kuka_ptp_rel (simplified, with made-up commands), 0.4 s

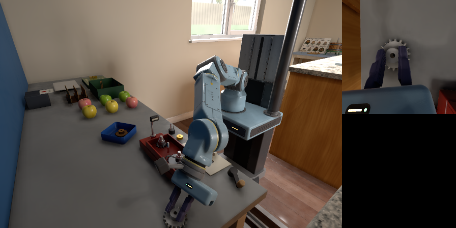R joints -21 69 34 51 119 -45 73, 766 407 827, 65 15 -74, 21 -98 -1, 22. Torso joints 434. Camera 934 658 1214, -50 -76 -42, -83 55 -1

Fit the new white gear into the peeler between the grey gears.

PTP_REL {A1 3.70, A2 -11.24, A3 -1.58, A4 14.55, A5 -0.31, A6 0.89, A7 6.67}
GRIP(12.2)
